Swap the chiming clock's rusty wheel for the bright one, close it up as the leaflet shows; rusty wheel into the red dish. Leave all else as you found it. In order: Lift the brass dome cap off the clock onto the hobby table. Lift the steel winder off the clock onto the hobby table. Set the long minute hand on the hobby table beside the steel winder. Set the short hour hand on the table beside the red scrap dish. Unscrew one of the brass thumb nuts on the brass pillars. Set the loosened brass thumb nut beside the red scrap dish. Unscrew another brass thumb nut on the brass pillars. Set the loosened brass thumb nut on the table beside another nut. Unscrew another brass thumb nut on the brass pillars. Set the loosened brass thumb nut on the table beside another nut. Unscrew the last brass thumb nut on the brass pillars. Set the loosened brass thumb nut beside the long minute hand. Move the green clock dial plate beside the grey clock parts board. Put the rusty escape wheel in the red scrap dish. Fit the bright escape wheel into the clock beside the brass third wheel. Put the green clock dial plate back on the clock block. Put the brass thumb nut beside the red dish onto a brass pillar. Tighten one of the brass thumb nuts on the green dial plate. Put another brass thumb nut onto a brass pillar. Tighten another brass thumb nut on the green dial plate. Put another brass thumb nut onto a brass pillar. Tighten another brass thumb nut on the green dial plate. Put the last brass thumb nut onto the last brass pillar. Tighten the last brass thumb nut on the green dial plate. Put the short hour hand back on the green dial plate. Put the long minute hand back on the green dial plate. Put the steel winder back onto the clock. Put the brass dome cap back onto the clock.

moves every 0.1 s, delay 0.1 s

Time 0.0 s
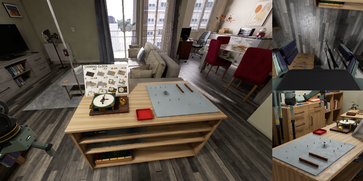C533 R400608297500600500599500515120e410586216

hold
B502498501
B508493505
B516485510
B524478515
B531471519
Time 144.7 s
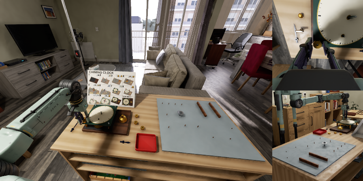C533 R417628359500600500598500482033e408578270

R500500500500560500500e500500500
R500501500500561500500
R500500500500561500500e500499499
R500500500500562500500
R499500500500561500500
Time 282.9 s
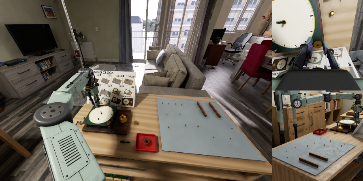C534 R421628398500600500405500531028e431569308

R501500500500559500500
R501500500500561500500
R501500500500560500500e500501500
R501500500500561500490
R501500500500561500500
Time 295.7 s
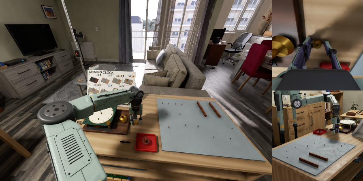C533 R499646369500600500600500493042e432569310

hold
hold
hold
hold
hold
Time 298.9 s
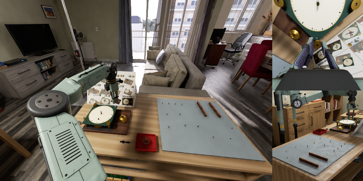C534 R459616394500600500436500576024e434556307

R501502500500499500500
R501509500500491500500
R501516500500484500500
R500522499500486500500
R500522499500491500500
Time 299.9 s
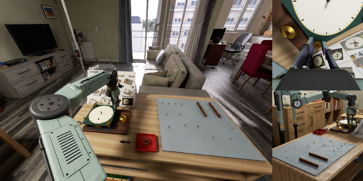C533 R459627394500600500422500562024e433560308

R500501501500524500500
R500501501501549500500e497507500
R500501501501560500500
R500501501500561500500e498508500
R500501501500561500500
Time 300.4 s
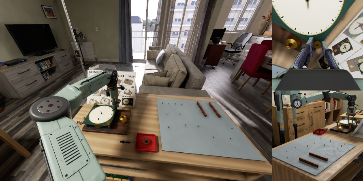C533 R460627394500600500465500594024e432562308

R500501501501561500500e498506500
R500501501500562500500
R500501501500563500500e499507501
R500501501501562500500
R500501500501562500500e498506500
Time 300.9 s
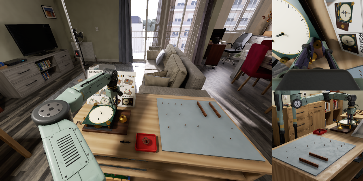C533 R460627394500600500567500574024e431566308

R500501500500562500500
R500501500500561500500e499505500
R500501500500561500500
R500501500500561500500e499503499
R500501500500562500500
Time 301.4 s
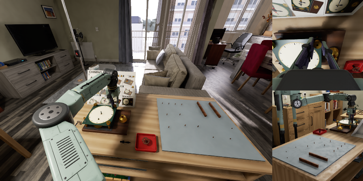C533 R460628394500600500597500474024e431569308

R500501500500561500500e500503501
R500501501500562500500
R500501501500562500500e500504501
R500501501500561500500
R500501501500560500500e500504501
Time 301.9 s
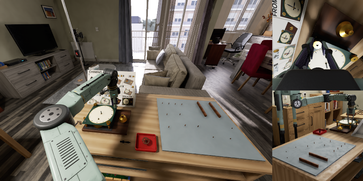C533 R460627394500600500520500402024e430571308

R500501501500561500500
R500501501500562500500e500501500
R500500501500562500500
R500500501500560500500e500501500
R500500501500561500500
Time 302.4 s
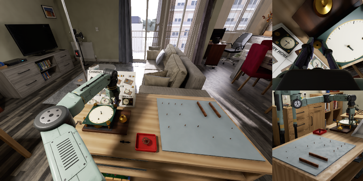C533 R459627394500600500423500437024e430573308

R500501501500557500515e500501500
R500500501500537500509
R500500501500512500500
R500500500500479500500
R500500499500454500500e500498500
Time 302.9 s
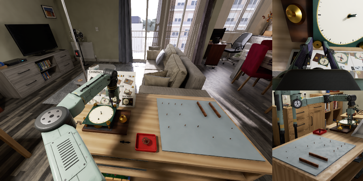C534 R459628394500600500400500507033e430574308

R500500499500441500500
R500500500500440500500e500497499
R500500500500438500500
R500500500500438500500e501496501
R500500500500439500500
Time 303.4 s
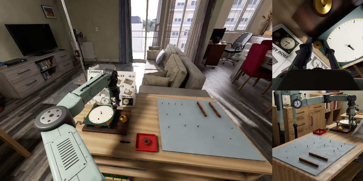C534 R459628394500600500429500430033e430573308

R500500500500439500500e501496501
R501500500500440500500
R501500500500439500500e501494500
R501500500500439499500
R500500500500439500500e500494498
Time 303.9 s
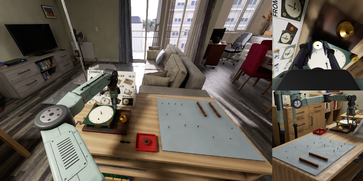C534 R460628394500600500540500409033e431571308

R500500500500440500500
R500500500500440500500e501494500
R500500500500439500500
R499499500500440500500e501494500
R500500501500439499500
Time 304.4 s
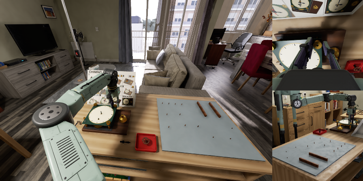C534 R460628394500600500600500494033e431569308

R500500501500440500500e501494499
R500500500500439500500
R500499500500439500500e501492499
R500500500500439500500
R500500500500438500500e502492500
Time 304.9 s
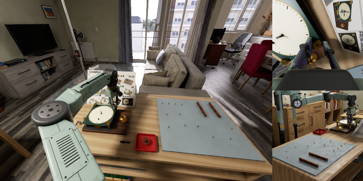C533 R460628394500600500561500579033e431566308

R500500500500440500500
R499500500500440500500e502491499
R499500500500440500500
R500500500500443500500e502492499
R500500499500463500500
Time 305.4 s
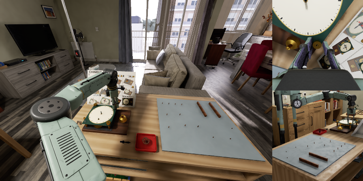C534 R459628394500600500448500585033e432562308

R500500500
hold
hold
R500499501500500500485
R500499501500505500500
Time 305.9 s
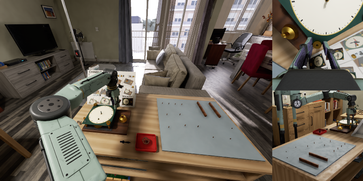C534 R459628394500600500423500564033e433561308

R501499501500525500500
R500500500500547500500e498505499
R500500501500559500500
R499500501500561500500e499506501
R500500501500561500500
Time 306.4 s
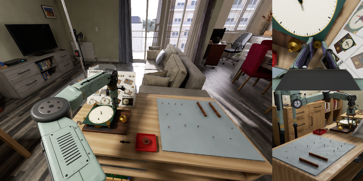C533 R460627394500600500479500598024e432563308

R500500501501561500490e498506500
R500500501500562499500
R500500501500563500500e499506500
R500500502501561500500
R499500502501561500500e499504500
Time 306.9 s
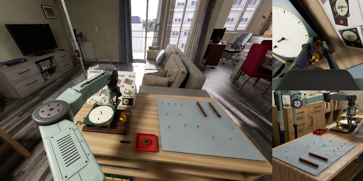C533 R460627394500600499577501564024e432566308

R499500502501562500500
R500500502501562500500e499504500
R500500502501562499500
R500500502501562499500e499504500
R500500502501561500500
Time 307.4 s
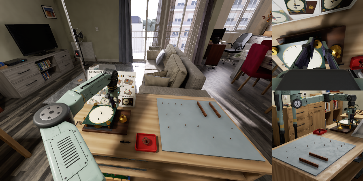C533 R460628394500600499595500470024e431569309

R500500502501562500500e499505500
R500500502501561499500e499504500
R500500502501561499500
R500500502501563500500e499505500
R500500502501562500500e500501501
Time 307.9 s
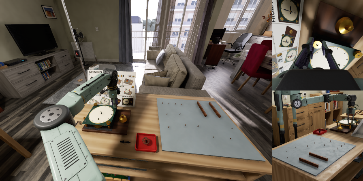C533 R460627394500600500507500400024e431572308

R500500502500561500500
R500500502500561500500e500504500
R500500502500561499500
R500500502500561499500e500503500
R501500502501561500500
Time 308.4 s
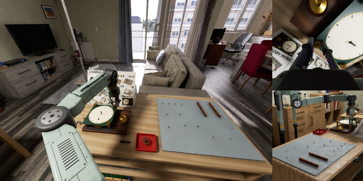C533 R459628394500600500421499439024e430574309

R501500501501558500515e499501499
R500500501501539499509
R500500501500513500500
R500500500500479500500
R500500500500454500500e500497499
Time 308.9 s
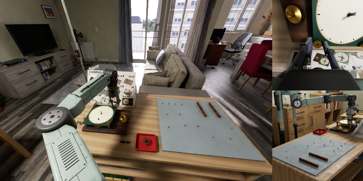C534 R459628394500600500400500510033e430575309

R499500499500442500500
R500500500500440500500e500496499
R501500500500438500500
R500500500500438500500e500496499
R500500500500440500500
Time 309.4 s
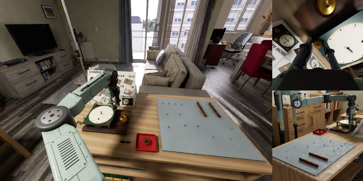C533 R460628394500600500444500417033e430573309

R500500500500439500500e500496499
R501500500500439500500
R500500500500440500500e501494500
R500500500500440500500
R500500500500439500500e501494500
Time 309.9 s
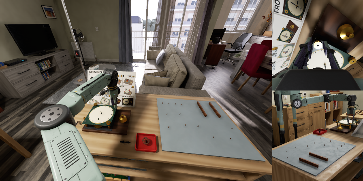C534 R460628394500600500547500412033e431571309

R501500500500438500500
R500500500500438500500e501494500
R500500500500439500500
R500499501500439500500e501494499
R500500501500439499500
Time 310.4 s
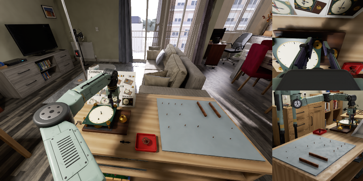C534 R460628394500600500600500492033e431569308

R500500500500438500500e501493499
R500500500500440500500
R500499500500440500500e501493499
R500500500500438500500
R499500500500440500500e501493499
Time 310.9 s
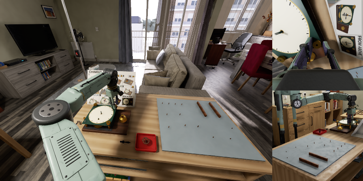C533 R460628394500600500544500590033e432566308

R500500501500439500500
R499500500500440500500e501492498
R500501500500439500500
R499500500500442500500e502491499
R500500500500463500500
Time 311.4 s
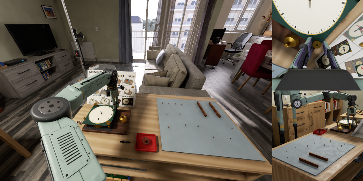C534 R459628394500600500449500586033e432563308

R500499500
hold
hold
R500500499500501500485
R499500499500505500500
R499500500500525500500
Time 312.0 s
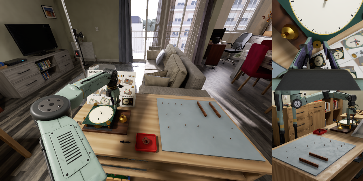C534 R460628394500600500425500566032e433561308

R500500500500546500500e498506500
R500500501500558500500
R499500501500561500500e498507499
R499500501501561500500
R499500501501562500492e498506500
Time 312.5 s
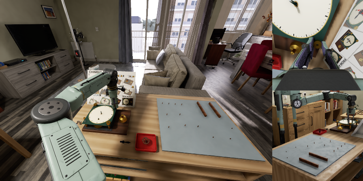C533 R460628394500600500480500598024e432564308

R499500501500561500500
R499500501501562500500e499505501
R499500501501560500500
R499500501501561500500e499505501
R499500501501562500500
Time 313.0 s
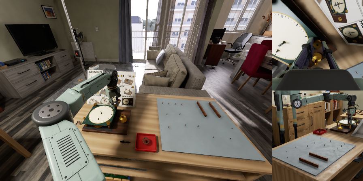C533 R460628394500600499577500563024e431567308

R499500501501561500500e499503500
R499500501501561500500
R499500501501562500500e499505501
R499500501500560500500
R499500501500560499500e499503499
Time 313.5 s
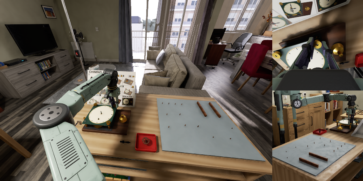C533 R460628393500600500587500450024e431570308

R500500501500562499500
R500500501500563500500e500502500
R500500501500562500500
R500500501500562500500e500502500
R500500501500561500500
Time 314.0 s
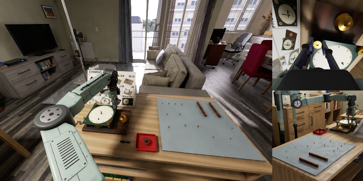C533 R460628394500600500507500400024e431572308

R500500501500560499500e499504499
R500500501500562499500
R500500501500561500500e500502500
R500500501501560500500
R500500501501557500514e499501499
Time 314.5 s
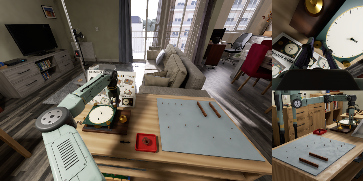C533 R459628394500600500410500457024e430574309

R500500501500536500509
R500500500500511500500
R500501499500479500500
R499501499500454500500e499497498
R500500500500442500500
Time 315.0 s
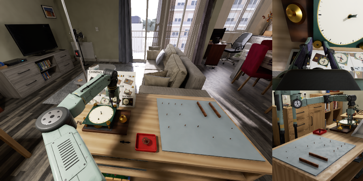C534 R459628394500600500400500498033e430575309

R500499500500439500500
R501500500500438500500e500498499
R500501500500438500500
R500500500500439500500e500496499
R500499500500439500500
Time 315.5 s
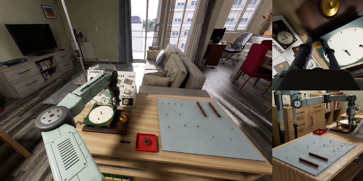C534 R459628394500600500444500417033e430573309

R500499500500439500500e500493498
R500500500500439500500
R500500500500439500500
R501500500500440500500e501495500
R501500500500440500500
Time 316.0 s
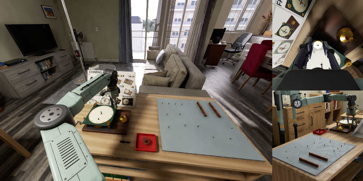C533 R459628394500600500558500419033e431572308

R500500500500439500500e501496501
R500500500500439500500e501497501
R500500501500440500500e501493499
R500500501500438500500
R500500500500439500500e501495500
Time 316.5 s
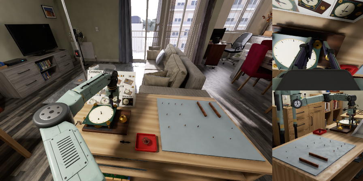C534 R460628394500600500600500503033e431569308

R500500500500440500500
R500499500500440500500e501493499
R499500500500439500500
R499500500500439500500e501492499
R500500500500439500500
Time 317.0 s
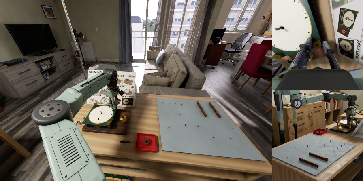C533 R460628394500600500533500594033e432566308

R500499500501439500500e501492499
R500501500500440500500
R499500500500443500500e502492499
R500500500500463500500
hold
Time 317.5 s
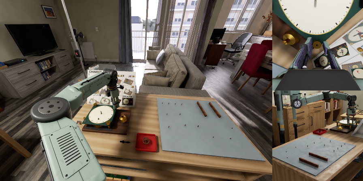C534 R459628394500600500432500573033e432562308

hold
R500500500
R500499500500500500485
hold
R500499500500505500500
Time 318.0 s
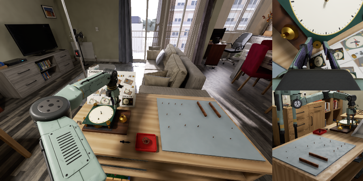C533 R459628394500600500424500565032e432562308

R500500500500525500500
R499500501500547500500e499505501
R499500501500558500500
R500500501500562500500e499505500
R499500501501561500492
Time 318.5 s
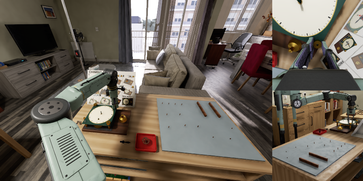C533 R460628394500600500479500598024e432564308

R499500501501562500500
R499500501500561500500e499506500
R499500501500562500500
R499500501501560500500e499504501
R499500501501561500500
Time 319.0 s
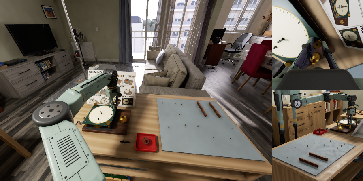C533 R460628394500600499578500563024e431567308

R499500502501561500500e499504500
R499500502501560500500
R500500502501562500500e499505500
R500500502500561499500
R500500502500561499500e500503500
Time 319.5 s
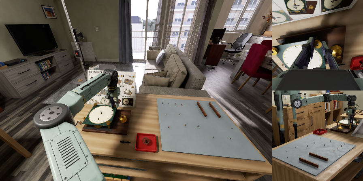C533 R460628394499600499592500460024e431570308

R500500501501561499500
R500500501501561499500e499503500
R500500501501561500500
R500500501501561500500e499503500
R500500501500562500500
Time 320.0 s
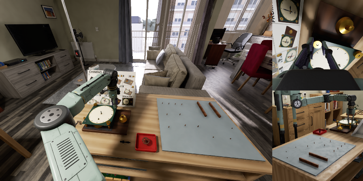C533 R459628394500600500518500402024e430572308

R500500501500561500500e500502500
R500500501500561499500
R500500501500560499500e500501500
R500500501500560500500
R500500501501561500500e499501499
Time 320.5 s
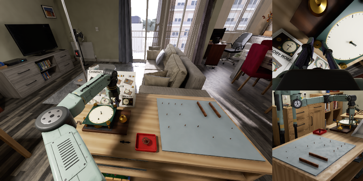C534 R459628394500600500421500439024e430574309

R500500501501558500515
R500500501500537500509
R500500500500511500500
R500500500500479500500e500498500
R499500499500455500500
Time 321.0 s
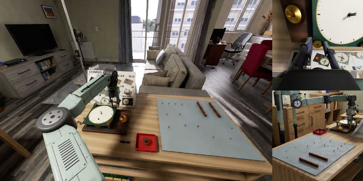C534 R460628394500600500400500509033e430575309

R500500499500443500500e499497498
R500501499500441500500
R500500500500440500500e500496499
R500500500500440500500
R500500500500440500500e501496501
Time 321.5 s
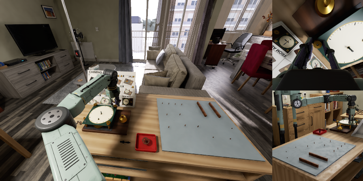C534 R459628394500600500442500419033e430574309

R501500500500441500500
R501500500500440500500e501494500
R500499500500441500500
R500499500500441500500e500496499
R500500500500441500500
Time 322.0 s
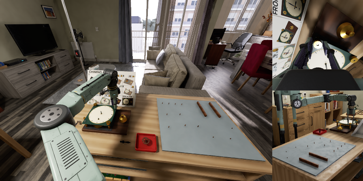C533 R460628394500600500534500406033e431572308

R500501500500440500500e501496501
R500500501500441500500
R500499501500442500500e501494499
R500500500500440500500
R500500500500440500500e501494500
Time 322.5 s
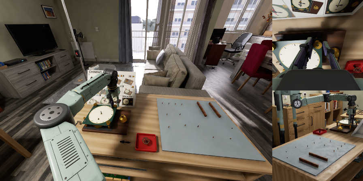C534 R460628394500600500600500494033e431570309

R500500500500441500500
R500500501500440500500e501494499
R500500500500440500500
R500500500500440500500e501493499
R500500500500440500500
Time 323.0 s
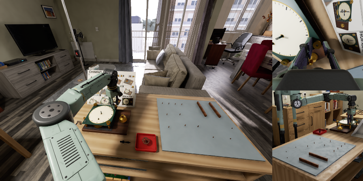C534 R460628394500600500553500585033e431567308

R500500500500441500500e501493499
R500500501500445500500
R500499500500463500500
R500500500
hold
